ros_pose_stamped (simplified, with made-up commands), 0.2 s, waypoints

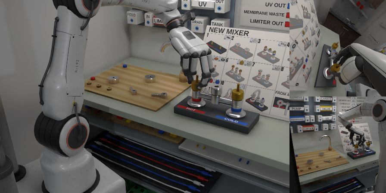R 568 -50 125, -1 -7 -100, -13 -99 7, 35, tips 19 37 175, 37 90 178, 5 95 178, -14 60 79, -31 59 72. Base. Camera -274 -738 587, 59 68 -43, 74 -67 -4
pose: {position: {x: 0.5685, y: -0.0503, z: 0.1250}, orientation: {x: 0.997, y: -0.068, z: 0.000, w: 0.036}}
gripper: {position: 0.0345}
thumb: {thumb_x: 0.0189, thumb_y: 0.0367, thumb_z: 0.1754}
index: {index_x: 0.0373, index_y: 0.0900, index_z: 0.1784}
middle: {middle_x: 0.0049, middle_y: 0.0951, middle_z: 0.1785}
ring: {ring_x: -0.0144, ring_y: 0.0605, ring_z: 0.0792}
little: {little_x: -0.0314, little_y: 0.0595, little_z: 0.0719}
base: {forward: 0.0000, left: 0.0000, turn_left: 0.000}

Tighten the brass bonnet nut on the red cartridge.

pose: {position: {x: 0.5699, y: -0.0407, z: 0.1621}, orientation: {x: 0.997, y: -0.063, z: -0.004, w: 0.035}}
gripper: {position: 0.0479}
thumb: {thumb_x: 0.0208, thumb_y: 0.0305, thumb_z: 0.1768}
index: {index_x: 0.0331, index_y: 0.1026, index_z: 0.1778}
middle: {middle_x: 0.0079, middle_y: 0.1011, middle_z: 0.1785}
ring: {ring_x: -0.0143, ring_y: 0.0574, ring_z: 0.0899}
little: {little_x: -0.0304, little_y: 0.0565, little_z: 0.0813}
base: {forward: 0.0002, left: -0.0003, turn_left: 0.000}
